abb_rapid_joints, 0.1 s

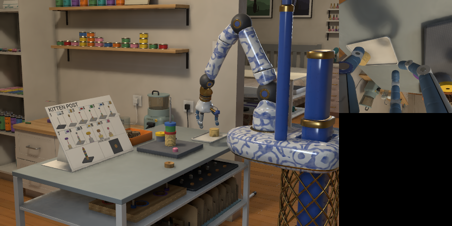R joints 1 20 1 134 -55 19 5, 443 -65 105, 24 -26 -93, 70 72 -2, 57, tips 0 -79 146, 13 8 147, -13 7 147. Torso joints 510. Base. Camera -749 2000 620, 55 -81 -19, -83 -56 0
MoveAbsJ [0.6,19.6,0.8,134.4,-54.7,19.2,5.2], vmax, fine, tool0;
g_MoveTo 56.9;
Set_thumb [0.0,-78.9,146.1];
Set_index [13.4,7.9,146.5];
Set_middle [-12.8,7.5,146.8];
Set_torso [509.8];
Set_base [0.0,0.0,0.0];

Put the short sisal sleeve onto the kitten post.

MoveAbsJ [1.3,24.1,-4.9,129.9,-57.3,18.7,10.8], vmax, fine, tool0;
g_MoveTo 56.5;
Set_thumb [0.0,-78.6,146.2];
Set_index [12.9,7.8,146.5];
Set_middle [-12.9,7.5,146.7];
Set_base [0.1,0.1,0.0];
